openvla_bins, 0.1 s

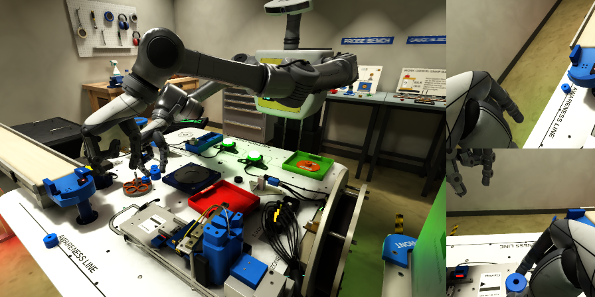R -187 59 632, 28 96 -8, -85 21 -48, 12, tips 15 31 134, 16 70 135, 7 49 68, -11 47 60. L -212 34 462, 1 92 40, 92 -16 37, 26, tips 14 -22 134, 16 -80 136, 7 -47 80, -11 -44 72. Base. Camera 450, 0 -92 -40

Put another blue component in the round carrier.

117 121 142 128 128 128 0 128 128 128 128 128 128 128 128 128 128 128 128 128 128 128 128 128 128 63 128 128 128 128 128 128 128 128 128 128 128 128 128 128 128
